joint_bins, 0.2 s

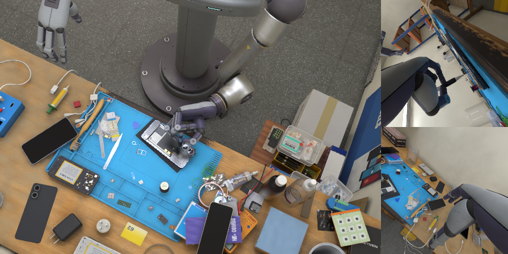R joints -13 17 105 -48 33 42, 562 -233 276, 0 0 -100, 100 0 0, 106, tips 16 -12 136, 28 115 137, 6 116 138, -18 116 134. L joints 2 58 112 -40 -69 -95, 692 111 89, 100 -3 -6, 3 100 -5, 0, tips 17 -40 113, 24 -61 114, 6 -32 78, -11 -28 71. Camera 1059 178 1154, -37 -4 -93, -28 96 7

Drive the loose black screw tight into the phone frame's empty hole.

128 128 128 128 128 128 255 128 128 128 128 128 128 128 128 128 128 128 128 138 128 120 93 135 144 1 128 128 128 128 128 128 128 128 128 128 128 128
